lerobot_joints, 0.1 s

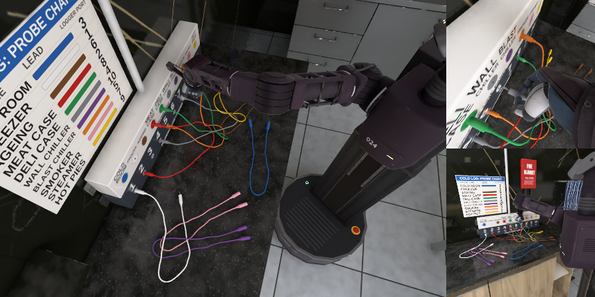R joints 111 9 110 82 -118 -50 75, 442 -563 156, 56 -8 -83, -74 -51 -44, 2, tips 15 28 90, 15 47 92, 6 38 53, -9 36 47, -19 36 43. Torso joints 737. Base. Camera 700 36 903, -28 -41 -87, -79 61 -3
{"j1.pos": 110.6, "j2.pos": 9.3, "j3.pos": 109.8, "j4.pos": 81.8, "j5.pos": -117.9, "j6.pos": -49.5, "j7.pos": 75.4, "grip.pos": 2, "thumb_x.pos": 15.5, "thumb_y.pos": 28.0, "thumb_z.pos": 90.0, "index_x.pos": 15.4, "index_y.pos": 47.1, "index_z.pos": 91.8, "middle_x.pos": 5.7, "middle_y.pos": 37.7, "middle_z.pos": 52.7, "ring_x.pos": -8.9, "ring_y.pos": 35.8, "ring_z.pos": 47.0, "little_x.pos": -18.7, "little_y.pos": 35.6, "little_z.pos": 42.8, "t1.pos": 736.8, "forward.pos": 0.0, "left.pos": 0.0, "turn_left.pos": 0.0}

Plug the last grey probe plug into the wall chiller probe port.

{"j1.pos": 110.6, "j2.pos": 9.3, "j3.pos": 109.8, "j4.pos": 81.8, "j5.pos": -117.9, "j6.pos": -49.5, "j7.pos": 75.4, "grip.pos": 0, "thumb_x.pos": 16.4, "thumb_y.pos": 34.7, "thumb_z.pos": 87.0, "index_x.pos": 16.3, "index_y.pos": 40.9, "index_z.pos": 88.5, "middle_x.pos": 5.7, "middle_y.pos": 37.4, "middle_z.pos": 52.9, "ring_x.pos": -9.1, "ring_y.pos": 35.9, "ring_z.pos": 46.9, "little_x.pos": -18.3, "little_y.pos": 35.6, "little_z.pos": 42.8, "t1.pos": 736.9, "forward.pos": 0.0, "left.pos": 0.0, "turn_left.pos": 0.0}
